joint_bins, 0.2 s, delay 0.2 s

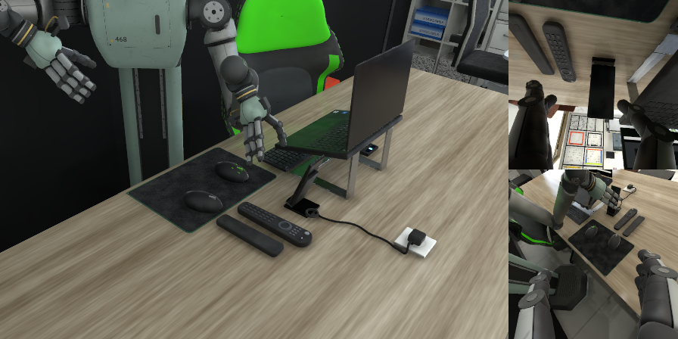R joints 96 49 -69 100 -74 41 156, 503 -84 350, -13 74 -66, 99 9 -10, 126, tips 0 -75 145, 23 74 147, 0 74 147, -23 74 147. L joints 15 16 7 128 -25 -115 -29, 532 390 168, 44 46 -77, -73 68 -2, 92, tips 0 46 144, 23 -83 143, 0 -64 147, -23 -84 143. Torso joints 644. Camera 1619 199 793, -84 11 -54, 9 99 6

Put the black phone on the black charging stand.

128 128 128 128 128 128 128 255 128 128 128 128 128 128 128 128 128 128 128 128 128 129 128 128 129 128 128 188 128 128 128 128 128 128 128 128 128 128 128 128 128
